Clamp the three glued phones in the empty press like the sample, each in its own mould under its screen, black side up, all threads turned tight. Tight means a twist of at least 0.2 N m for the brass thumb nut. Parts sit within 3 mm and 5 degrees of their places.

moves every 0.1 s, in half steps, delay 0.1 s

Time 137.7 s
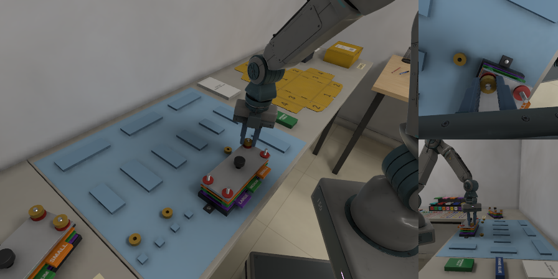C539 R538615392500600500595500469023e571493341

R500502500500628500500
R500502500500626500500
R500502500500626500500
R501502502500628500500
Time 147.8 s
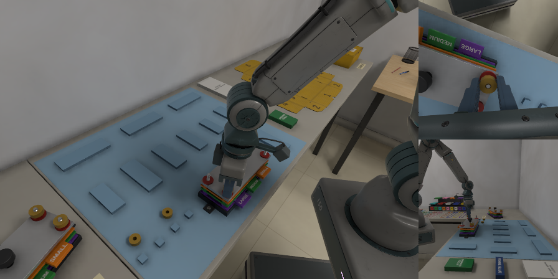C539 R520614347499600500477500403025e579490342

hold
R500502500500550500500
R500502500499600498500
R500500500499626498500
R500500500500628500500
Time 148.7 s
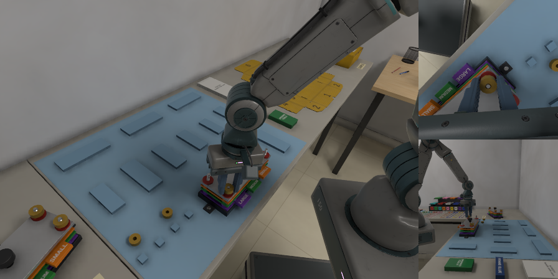C539 R520614346500600501401500488025e578490337

R500500500500626500500
R500500500498628501500
R500500500500628500500
R500500500500626500500
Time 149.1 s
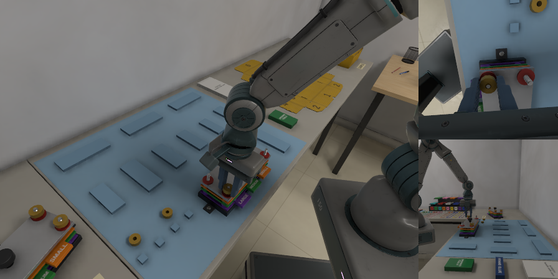C539 R520614346500600500429500570025e577490334

R500500500500626500500
R500500500500628500500e496502474
R500500500500628500500
R500500500500626500500
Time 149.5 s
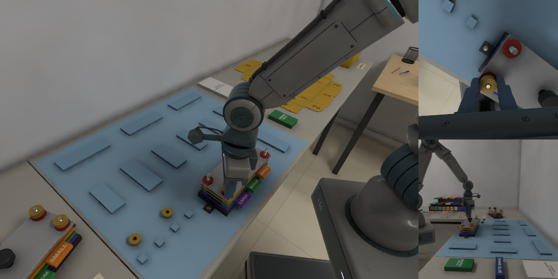C539 R520614346500600500511500599025e576491330

R500500500500626500500
R500500500500628500500
R500500500500628500500
R501500502501626502500
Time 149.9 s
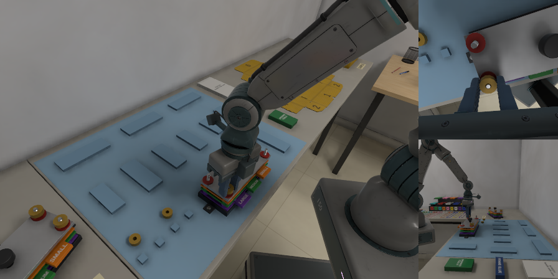C539 R520615346500600500584500554025e576491325

R501500502501626502500
R501500502500628500500e493508461
R501500502500628500500
R500500500500626500500
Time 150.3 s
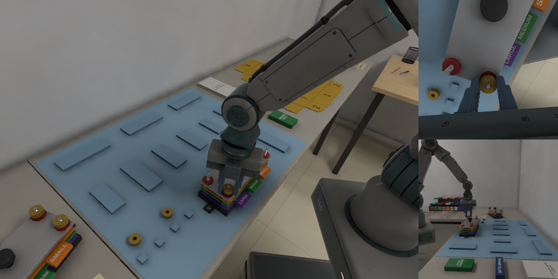C539 R520615346500600500595500467025e574492319

R501500502500626500500
R501500502501628502500
R501500502500628500500
R501500502500626500500
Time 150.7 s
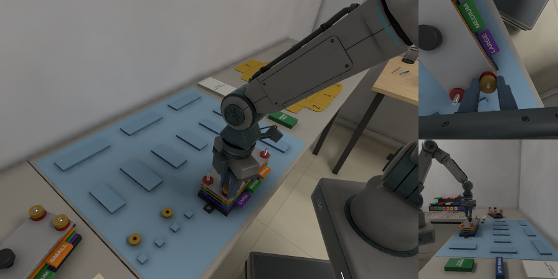C539 R520615346500600500533500406025e573495310

R501500502502626499500
R501500502502620499500e472554408
R501500502500578500500e476550420
hold
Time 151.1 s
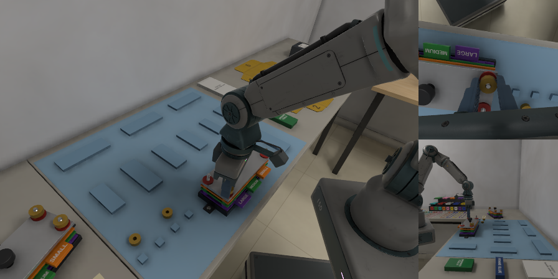C539 R520615346500600499449499414025e569502297

R500500503502504499500
hold
hold
R501500502500458500510
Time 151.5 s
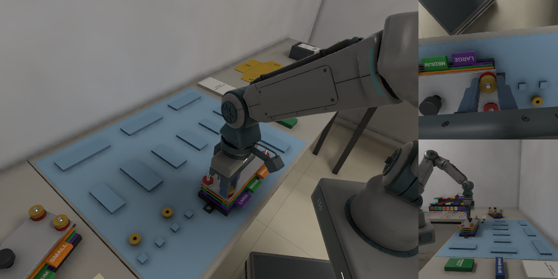C539 R520615346500600500437500422025e567505292

R501500502500414500509
R501500502500386500500
R500500500500378500500
R500500497500374500500
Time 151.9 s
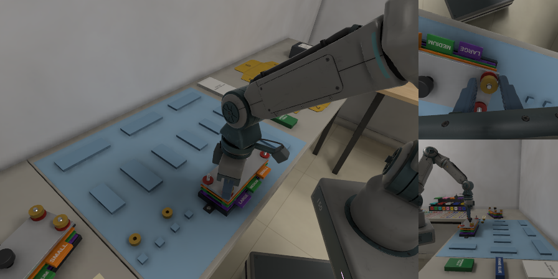C539 R520615346500600500492500400034e570499302

R500498500500372500500
R500498500500372500500
R500500500500374500500
R500500500500374500500
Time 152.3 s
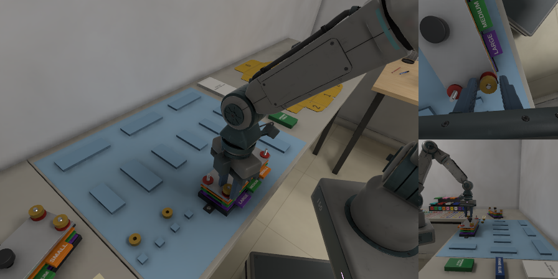C539 R520615346500600500565500424034e573495311

R500500500500374500500
R500500500500372500500
R500500500500372500500
R500498500500374500500
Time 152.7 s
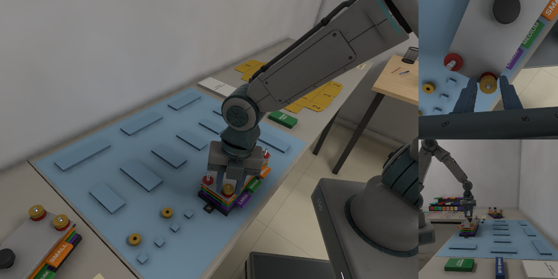C539 R520615346500600500599500515034e575492321

R501500502500374500500
R500500500500374500500
R500500500500374500500e500498518
R500500500500374500500
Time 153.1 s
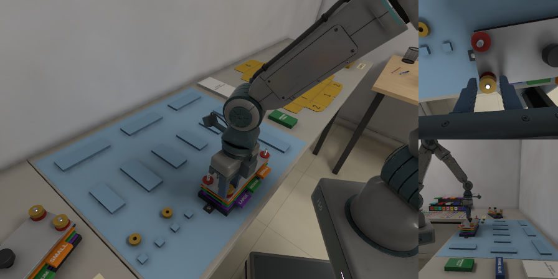C539 R520615346499600500560500580034e576491326

R500500500502372499500
R500500500502372499500
R500500500500374500500
R500500500500374500500
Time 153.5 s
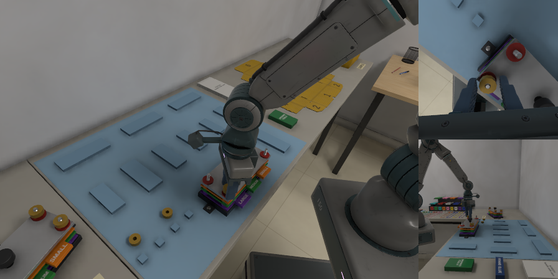C539 R520615346500600500474500597034e576490330

R500500500500374500500
R499500498500372500500
R500500500500372500500
R500500500500374500500
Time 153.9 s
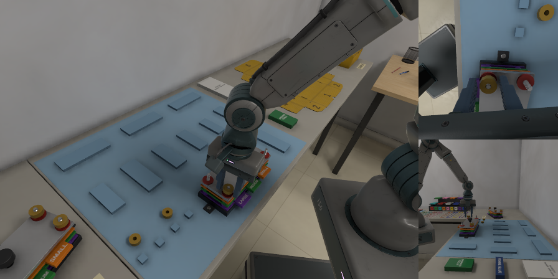C539 R520615346500600500408500540034e577490334

R500500500500374500500
R500500500500374500500e502500511
R500500500500372500500
R502500499500372500500
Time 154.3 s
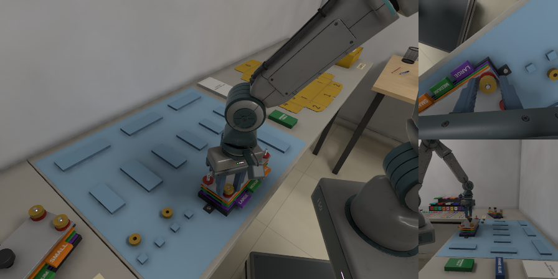C539 R520615346500600500411500454034e577490338

R500500500500382500500
R501500502500424500500
R500500500500468500500
hold
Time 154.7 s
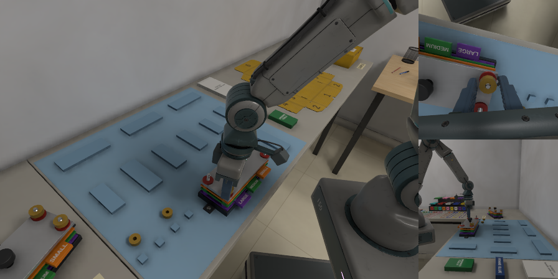C539 R520615346500600500470500405034e578490341

hold
R500500500500508500479
R500498500500520500500
R500500500500558500500
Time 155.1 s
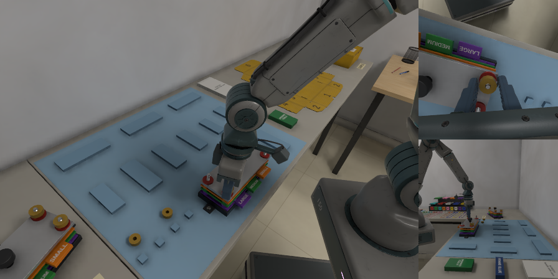C539 R520615346500600500470500405024e578490341

R500500500500600500500
R500500500500622500500
R500500500500626500500
R500500500500628500500
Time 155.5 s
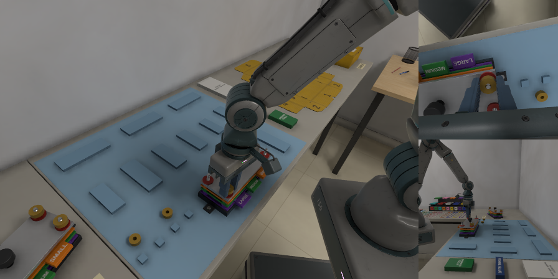C539 R520615346500600500415500447023e577490338

R500500500500628500500
R500500500500626500500
R500500500500626500500
R500500500500628500500
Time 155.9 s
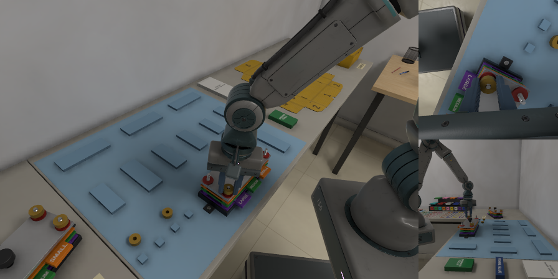C539 R520615346500600500403500522023e577490335

R500500500500628500500e496502474
R501500502500628500500
R501500502500626500500
R501500502500626500500
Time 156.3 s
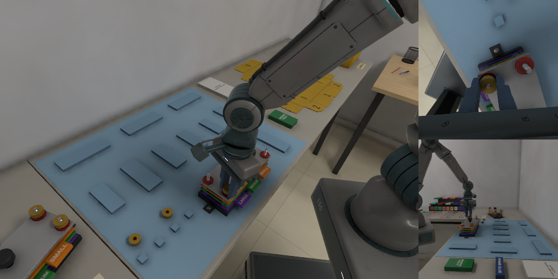C539 R520615346500600500457500590023e576491331

R501500502500628500500
R501500502500628500500
R501500502500628500500
R501500502500626500500
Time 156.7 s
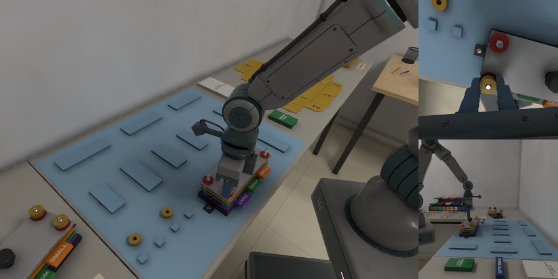C539 R520615346500600500544500590023e576491326

R501500502500626500500e495506467
R500500500500628500500
R500500500500628500500
R500500500500626500500
